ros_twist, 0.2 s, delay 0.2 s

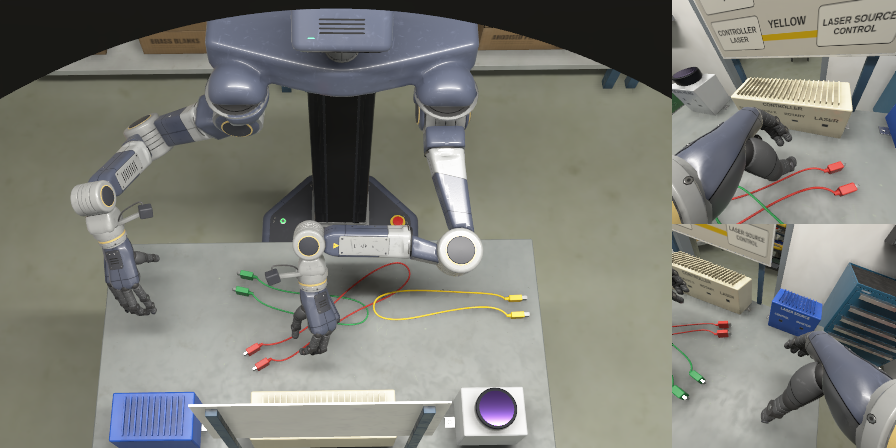R 401 -402 148, 0 37 -93, 100 0 0, 96, tips 15 -12 123, 21 106 124, 4 106 125, -13 107 122, -28 104 102. L 513 -82 109, 30 -36 -88, -81 -59 -4, 24, tips 15 -27 125, 24 -66 125, 6 -67 125, -10 -40 66, -22 -39 59. Base. Camera 1004 -3 1866, -40 0 -92, -1 100 0

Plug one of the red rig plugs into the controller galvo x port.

right_twist: {linear: {x: 0.000, y: 0.000, z: 0.000}, angular: {x: 0.00, y: 0.00, z: 0.00}}
right_gripper: {position: 0.096}
right_thumb: {thumb_x: 0.000, thumb_y: 0.000, thumb_z: 0.000}
right_index: {index_x: 0.000, index_y: 0.000, index_z: 0.000}
right_middle: {middle_x: 0.000, middle_y: 0.000, middle_z: 0.000}
right_ring: {ring_x: 0.000, ring_y: 0.000, ring_z: 0.000}
right_little: {little_x: 0.000, little_y: 0.000, little_z: 0.000}
left_twist: {linear: {x: 0.012, y: -0.083, z: -0.048}, angular: {x: -0.06, y: -0.04, z: 0.09}}
left_gripper: {position: 0.023}
left_thumb: {thumb_x: 0.000, thumb_y: 0.000, thumb_z: 0.000}
left_index: {index_x: 0.000, index_y: 0.000, index_z: 0.000}
left_middle: {middle_x: 0.000, middle_y: 0.000, middle_z: 0.000}
left_ring: {ring_x: 0.000, ring_y: 0.000, ring_z: 0.000}
left_little: {little_x: 0.000, little_y: 0.000, little_z: 0.000}
cmd_vel: {linear: {x: 0.000, y: 0.000}, angular: {z: 0.00}}
